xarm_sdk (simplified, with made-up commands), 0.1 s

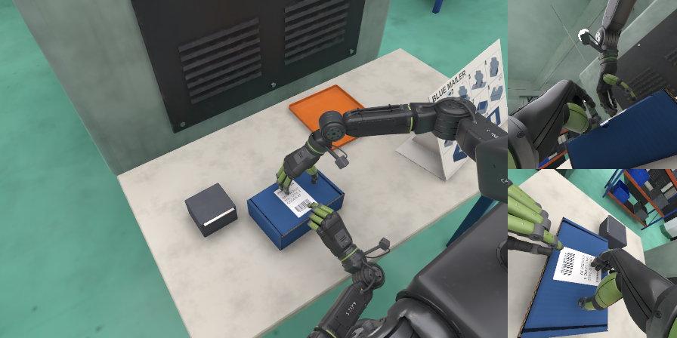R 525 -36 98, -1 -9 -100, 31 95 -9, 71, tips 15 4 124, 20 90 126, 5 89 125, -12 90 121, -27 90 109. L 427 2 109, 95 6 -30, -30 -2 -95, 9, tips 15 -30 124, 15 -64 125, 6 -43 74, -10 -40 66, -22 -39 60. Base. Camera 36 421 989, 54 -33 -77, -58 -81 -6
right.set_servo_cartesian([524.8, -35.5, 98.1, -175.0, 0.9, 161.9])
right.set_gripper_position(625)
right.move_thumb(15.0, 3.9, 124.3)
right.move_index(20.3, 90.4, 125.8)
right.move_middle(4.7, 88.5, 125.3)
right.move_ring(-12.3, 90.1, 121.2)
right.move_little(-27.3, 90.3, 108.8)
left.set_servo_cartesian([427.3, 1.9, 109.5, -107.7, 0.1, -86.7])
left.set_gripper_position(84)
left.move_thumb(15.1, -29.6, 124.2)
left.move_index(15.3, -64.5, 125.1)
left.move_middle(6.5, -43.5, 74.3)
left.move_ring(-10.0, -40.3, 66.1)
left.move_little(-21.7, -39.2, 59.5)
base.move(0.0, 0.0, 0.0)

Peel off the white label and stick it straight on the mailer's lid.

right.set_servo_cartesian([523.2, -38.4, 87.7, -172.4, 0.2, 161.9])
right.set_gripper_position(687)
right.move_thumb(15.1, 3.9, 124.3)
right.move_index(22.3, 89.5, 125.8)
right.move_middle(2.7, 103.5, 127.2)
right.move_ring(-12.3, 90.5, 122.0)
right.move_little(-27.4, 91.5, 108.8)
left.set_servo_cartesian([438.3, 42.7, 113.7, -107.8, 0.0, -89.2])
left.set_gripper_position(81)
left.move_thumb(15.1, -29.5, 124.3)
left.move_index(15.2, -64.4, 125.1)
left.move_middle(6.4, -43.5, 74.0)
left.move_ring(-10.0, -40.4, 66.0)
left.move_little(-21.4, -39.3, 59.5)
base.move(0.0, 0.1, 0.0)
